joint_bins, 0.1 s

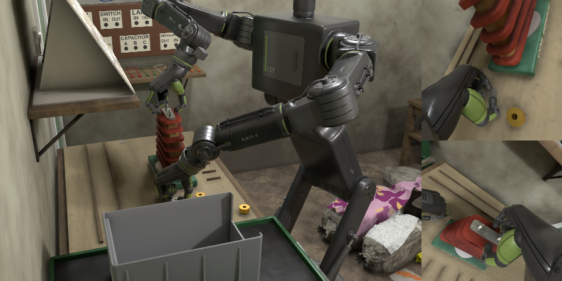R joints 113 29 -106 117 71 -83 110, 463 -75 191, -2 9 -100, 95 -32 -4, 22, tips 18 21 108, 17 71 108, 6 45 66, -10 42 58, -22 42 52. L joints 85 31 -109 80 106 -33 -26, 542 68 7, 0 0 -100, -42 91 0, 6, tips 18 -32 106, 18 -62 107, 6 -45 64, -10 -42 57, -22 -41 52. Torso joints 465. Base. Camera 1092 956 630, -55 -73 -40, -80 61 -1

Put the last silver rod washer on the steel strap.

128 128 128 128 128 128 128 61 128 128 128 128 128 128 128 129 130 128 127 132 128 129 127 128 128 128 128 128 128 128 0 128 128 128 128 128 128 128 128 128 128 128 128 128 128 128 128 128 128 128
